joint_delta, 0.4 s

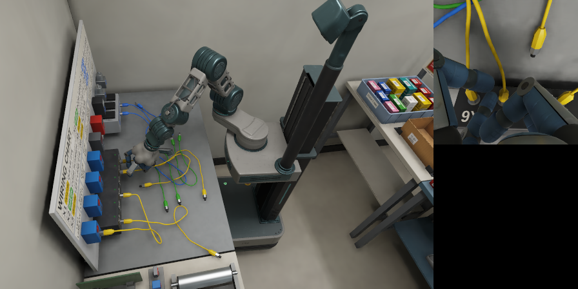R joints 45 -88 24 113 16 19 -20, 572 129 889, 45 6 -89, 50 81 31, 43, tips 0 -31 128, -24 0 98, 0 31 157, -31 0 157. Torso joints 570. Base. Camera 415 835 1916, -15 -62 -77, -99 12 10

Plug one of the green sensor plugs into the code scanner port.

R549490385570363578240499t500500500i500500500m500500500r500500500 B500500500
